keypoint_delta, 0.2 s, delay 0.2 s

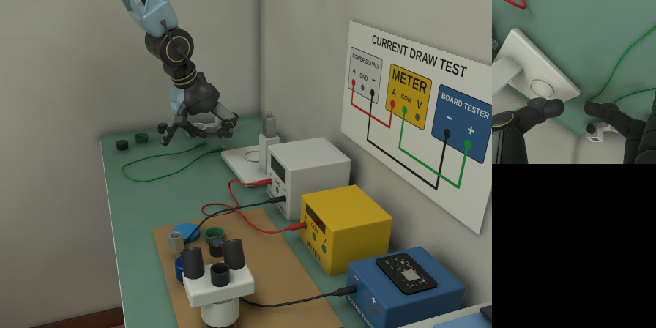R -90 471 1098, 28 91 31, -92 15 37, 29, tips 0 -27 157, 30 125 157, 0 25 160, -30 125 157. Camera 1321, -1 45 89, 100 1 0

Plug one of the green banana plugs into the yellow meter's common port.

R483496606465519479449513452t500500500i500501500m500500500r500500500
